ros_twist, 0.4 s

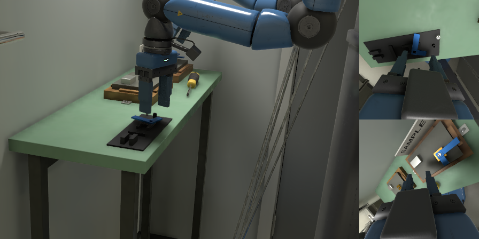R 391 -369 135, 45 16 -88, -59 -68 -43, 35. L 394 135 53, 0 0 -100, -50 -87 0, 60. Base. Camera 275 1188 376, 5 -95 -32, -99 -8 6

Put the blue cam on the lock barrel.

right_twist: {linear: {x: 0.000, y: 0.000, z: 0.000}, angular: {x: 0.00, y: 0.00, z: 0.00}}
right_gripper: {position: 0.035}
left_twist: {linear: {x: -0.001, y: 0.003, z: -0.019}, angular: {x: 0.00, y: -0.01, z: 0.01}}
left_gripper: {position: 0.060}
cmd_vel: {linear: {x: 0.000, y: 0.000}, angular: {z: 0.000}}
